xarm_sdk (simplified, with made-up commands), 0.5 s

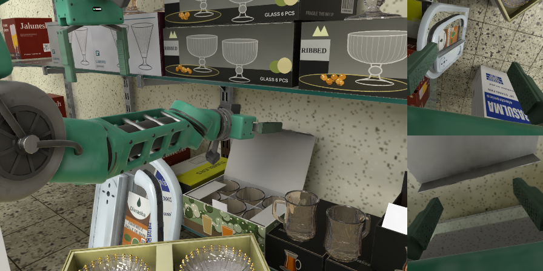R 632 -109 258, 98 0 -20, 0 100 0, 104. L 324 50 404, 1 -2 -100, -100 3 -1, 104. Camera -38 -558 473, 70 65 -29, 67 -74 -3
right.set_servo_cartesian([632.4, -109.4, 257.9, 178.8, 78.6, 179.0])
right.set_gripper_position(850)
left.set_servo_cartesian([323.9, 50.0, 404.2, -179.3, -1.2, -91.8])
left.set_gripper_position(850)

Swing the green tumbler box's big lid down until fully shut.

right.set_servo_cartesian([732.9, -109.0, 244.1, 179.3, 77.0, 179.4])
left.set_servo_cartesian([325.0, 50.1, 404.4, -179.3, -1.2, -91.8])
